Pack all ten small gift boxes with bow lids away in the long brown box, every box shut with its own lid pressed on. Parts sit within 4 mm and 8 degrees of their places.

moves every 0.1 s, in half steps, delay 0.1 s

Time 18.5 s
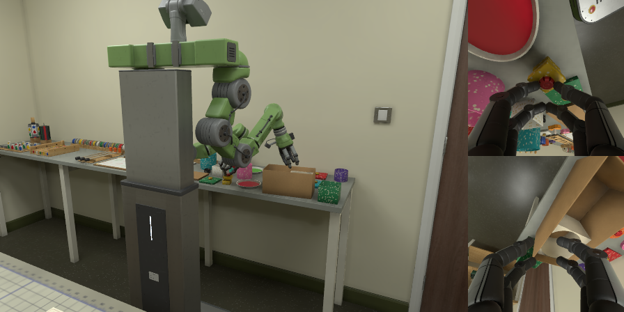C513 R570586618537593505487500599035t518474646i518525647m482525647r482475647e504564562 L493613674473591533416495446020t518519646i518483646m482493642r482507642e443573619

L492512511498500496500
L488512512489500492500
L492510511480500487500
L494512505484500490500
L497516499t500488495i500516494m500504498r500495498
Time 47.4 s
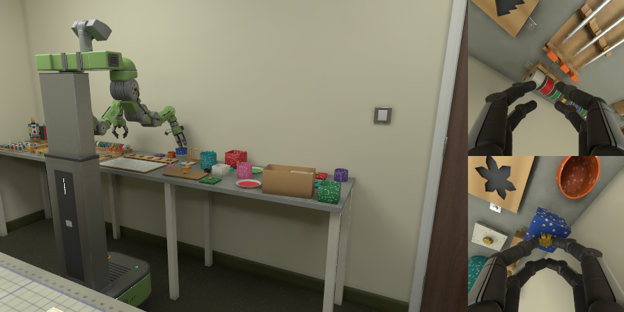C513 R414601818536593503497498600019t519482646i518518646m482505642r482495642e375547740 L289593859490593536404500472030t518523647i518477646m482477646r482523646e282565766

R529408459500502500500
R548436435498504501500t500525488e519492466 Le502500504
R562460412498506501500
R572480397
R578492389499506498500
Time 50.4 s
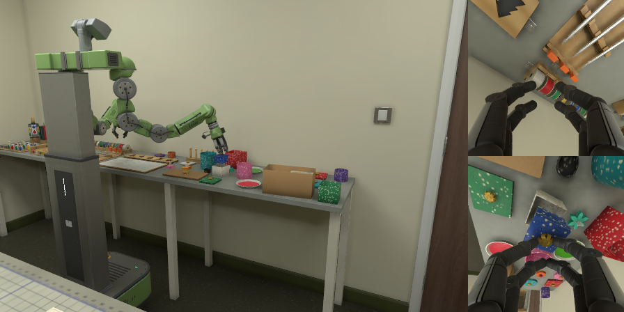C513 R489593713537593497513498599020t518482646i518518646m482506642r482494642e398561688 L289592859489593536404500472030t518523647i518477646m482477646r482523646e282565766

R497498499i503482493
Ri503482493
Ri503482493
Ri503482493
R496500497i503482493
R493506499i503482493
R493510499i503482493
R495512498i503482493
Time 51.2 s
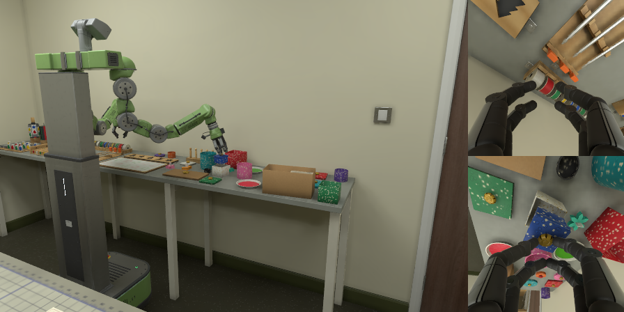C513 R488594713537593497513498599020t518482646i518518646m482506642r482494642e397562688 L289592859489593536404500472030t518523647i518477646m482477646r482523646e282565766

R497514499i503482493
R497516499i503482493
R497522499i503482493
R499532498i503482493
R499540498i503482493
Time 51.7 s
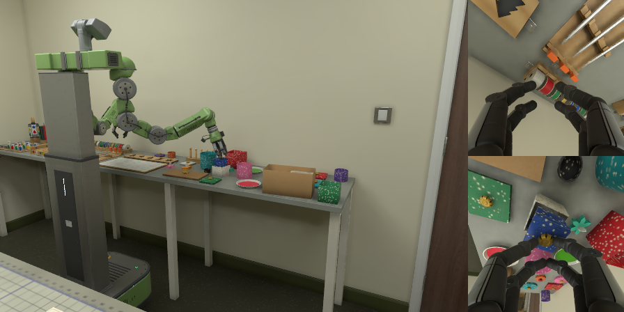C513 R487599713537593497513498599020t518482646i518518646m482506642r482494642e396564687 L289592859489593536404500472030t518523647i518477646m482477646r482523646e282565766

R497544499i503482493
R496542497i503482493
R496538497i503482493
R496530497i504482493
R496520497i504482493
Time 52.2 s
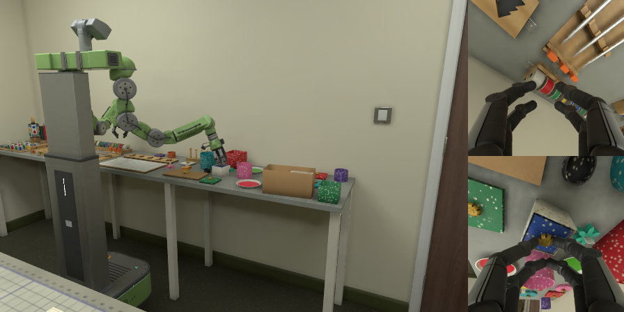C513 R487610713537593497513498599020t518482646i518518646m482506642r482494642e394568687 L289592859489593536404500472030t518523647i518477646m482477646r482523646e282565766

R499512498i504482493
R499504498i504482493
Ri504482493
Ri504482493
Ri504482493
Rt500506498i502491497m500497499r500503499
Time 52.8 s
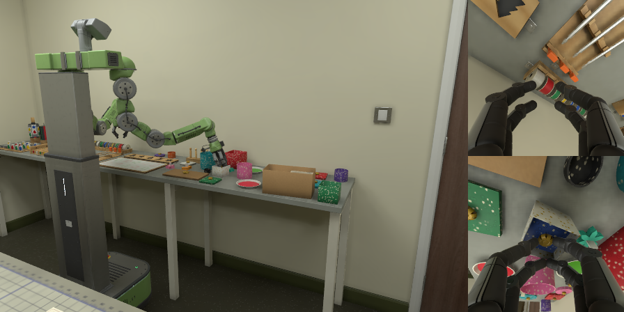C513 R487612713537593497513498599020t518482646i518518646m482506642r482494642e394569686 L289592859489593536404500472030t518523647i518477646m482477646r482523646e282565766

R499496498t499500500i500499500m500499500r500501500
Rt500499500i500501500m500501500r500499500
Rt500499500i500501500m500502500r500498500
Rt500498500i500502500m500502500r500498500
Rt500498500i500502500m500503500r500497500
Rt500497500i500503500m500503500r500497500
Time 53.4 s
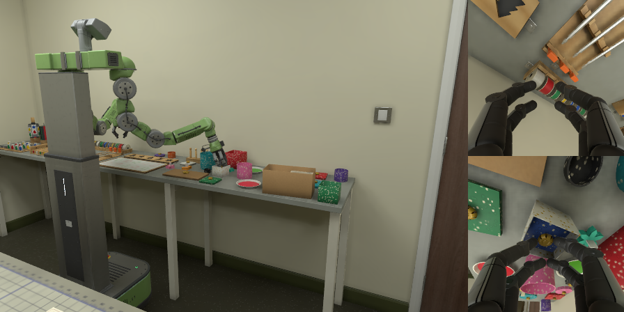C513 R487612713537593497513498599025t518479647i518520647m482508643r482492643e394569686 L289592859489593536404500472030t518523647i518477646m482477646r482523646e282565766

R497496499t500499500i500502500m500509502r500491502
Rm500510503r500489503
R497494499t501500500m500510503r500490503
R499488498
R499476498m500504501r500496501
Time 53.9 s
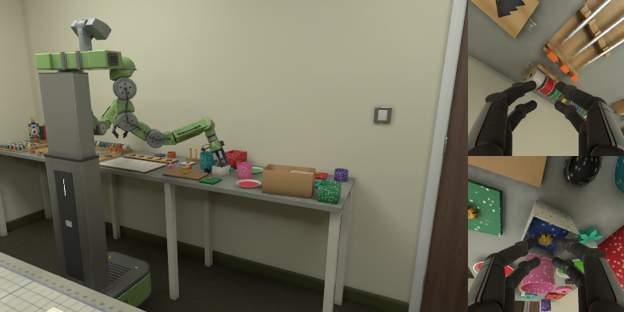C513 R487612713537593497513498599030t518477647i518523647m482519645r482481645e394568686 L289592859489593536404500472030t518523647i518477646m482477646r482523646e282565766

R495456503500498500500
R486434513500492500500
R471430532500482500500
R451442555498468501500
R430464576498456501500
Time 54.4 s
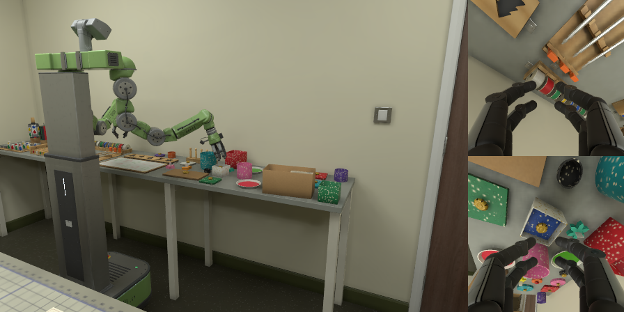C513 R485600716537593499507498600030t519477647i518523647m482523646r482477646e394565687 L289592859489593536404500472030t518523647i518477646m482477646r482523646e282565766

R415484592500448500500
R409496601500442500500
R406498605500440500500
R404500604500440500500
R404500604500440500500
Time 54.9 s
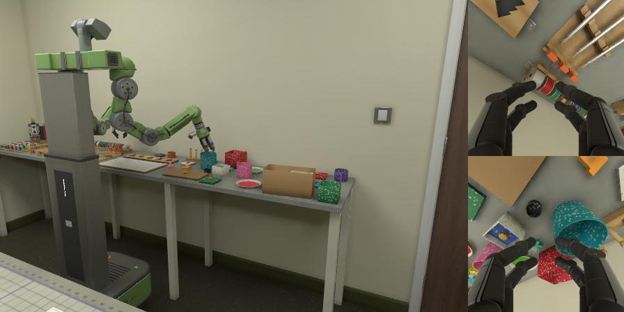C513 R463595740534593514461500592030t519477647i518523647m482523646r482477646e384566690 L289592859489593536404500472030t518523647i518477646m482477646r482523646e282565767

R404504601501440502500
R409510597503442501500
R421528585503450501500
R438550565500460500500
R460558541501474502500
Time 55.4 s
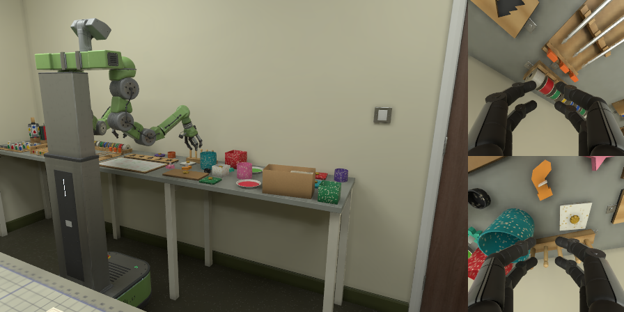C513 R439597766523593529421500562030t519477647i518523647m482523646r482477646e378568693 L289593859489593536404500472030t518523647i518477646m482477646r482523646e283565766

R478550519503486501500
R492530506
R497512499
hold
hold
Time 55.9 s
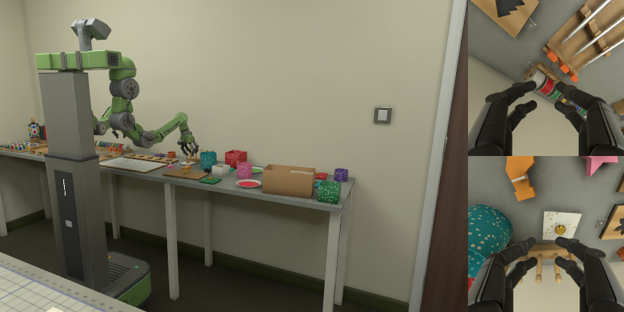C513 R433608773519593532414500551030t519477647i518523647m482523646r482477646e376571693 L289592859490593536404500472030t518523647i518477646m482477646r482523646e282565766

hold
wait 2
R503500496
hold
hold
R500498500
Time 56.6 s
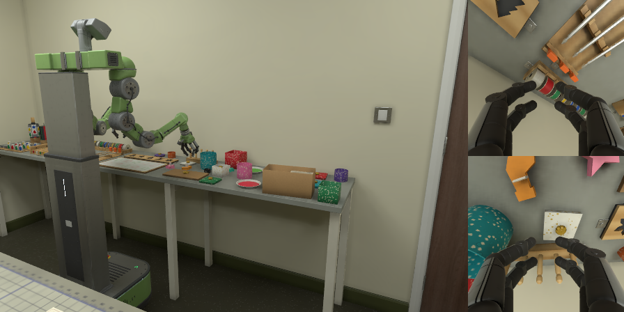C513 R434608772519593532414500551030t519477647i518523647m482523646r482477646e376571693 L289592859490593536404500472030t518523647i518477646m482477646r482523646e282565766

hold
R498500501t500497500i500503500m500503500r500497500
R493506508
R486516518t500498500i500502500
R480536532
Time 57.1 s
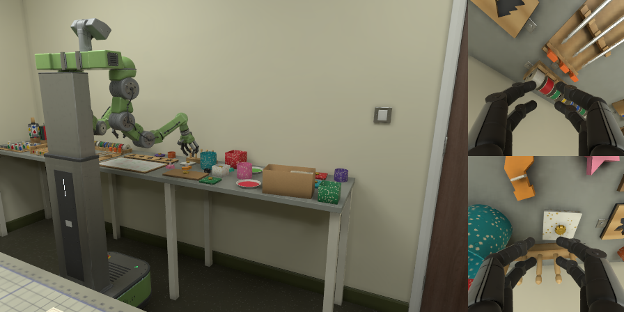C513 R433608773519593532414500551034t519475647i518525647m482525646r482475646e377571693 L289592859490593536404500472030t518523647i518477646m482477646r482523646e282565766

R474552539
R480548532
R487536515
R495522503
R499512498
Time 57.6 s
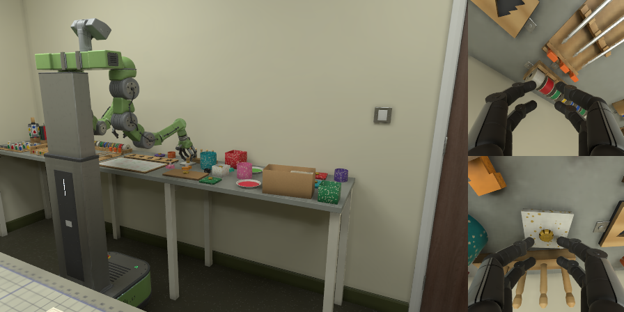C513 R429619781519593532414500551035t519474647i518525647m482526646r482474646e376573696 L289593859490593536404500472030t518523647i518477646m482477646r482523646e282565766

R501504497
hold
hold
R499500498
Rt500506500i500494500m500495500r500505500
R499496498t500511500i500488500m500489500r500511500
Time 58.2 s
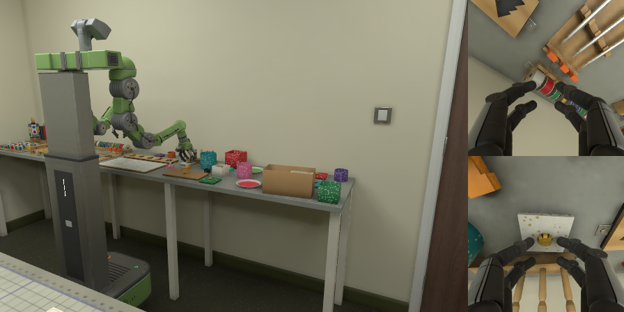C513 R429621781519593532414500551035t519475647i518525647m482525646r482474646e376573696 L289593859490593536404500472030t518523647i518477646m482477646r482523646e282565766

Rt500511500m500489500r500511500
Rt500508497i500489496m500489497r500510497
Rt500513493i500479490m500483492r500517492
Rt500518491i500473486m500480489r500520489
Rt500519491i500473486m500484491r500516491
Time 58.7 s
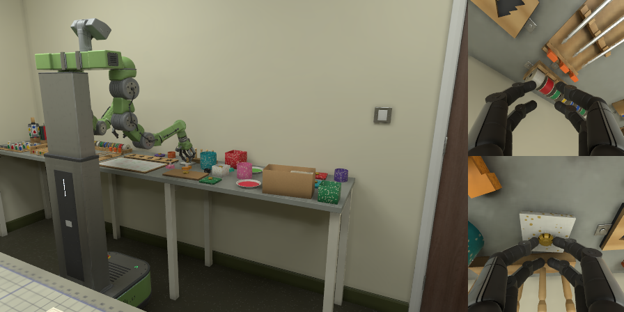C513 R429620781519593532414500551020t519482646i518518646m482506641r482494641e376573696 L289593859490593536404500472030t518523647i518477646m482477646r482523646e282565766

Rt500520491i500472486m500487493r500513493
R501492497i500472486m500487493r500513493
R501480497t499521491i500471486m500486493r500514493
R499456498t499521490i500470485m500485492r500515492
R499430498t500522490i500470484
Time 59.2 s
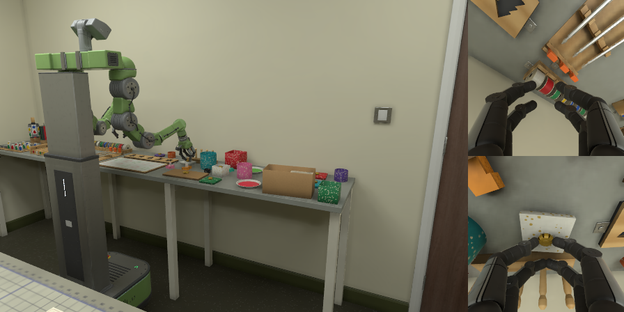C513 R429618781519593532414500551019t518482646i518518646m482505641r482494641e376573696 L289593859490593536404500472030t518523647i518477646m482477646r482523646e282565766

R505410493500504500500t500523489i500468483m500483491r500517491
R517396485500512500500t500525487i500465480m500481488r500520488
R539400470498524501500
R562412454498540501500r500519489
R585436437500554500500m500481489
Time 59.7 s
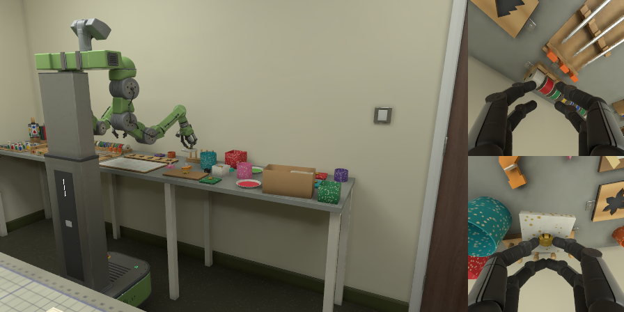C513 R434594777523593530421500561019t518483646i518518646m482505641r482495641e379567699 L289593859490593536404500472030t518523647i518477646m482477646r482523646e282565766

R601462425500566500500
R610484416500572500500
R611494413498574501500
R611500413498572501500
R610500414499572498500
